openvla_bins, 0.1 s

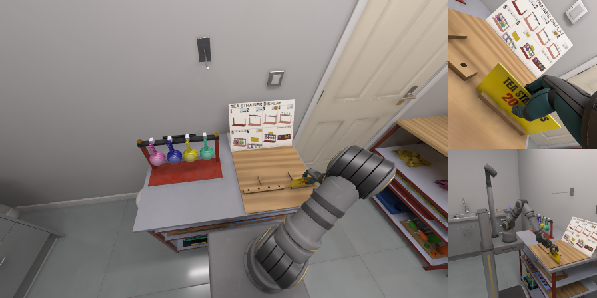R 420 162 762, -2 59 81, -13 -80 58, 6, tips 13 29 104, 20 47 106, 5 48 105. Base. Head -8 47. Camera 1553, 0 -68 -73

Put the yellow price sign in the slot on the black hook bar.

128 128 128 128 128 128 0 127 129 128 128 126 127 128 127 128 128 128 128 128 128
